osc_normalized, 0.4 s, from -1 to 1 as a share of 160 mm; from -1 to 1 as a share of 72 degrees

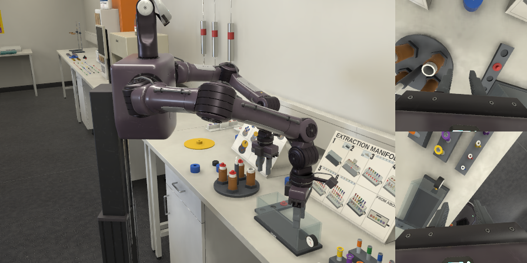R 556 -306 170, 0 0 -100, -37 -93 0, 53. L 488 167 118, 0 0 -100, 69 -73 -1, 34. Base. Camera 355 -1365 810, -9 94 -32, 100 9 -2

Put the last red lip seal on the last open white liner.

[0.001, -0.002, -0.001, 0.000, 0.000, 0.000, 0.04, 0.326, -0.425, -0.191, -0.003, 0.001, 0.105, 0.37, 0.000, 0.000, 0.000]
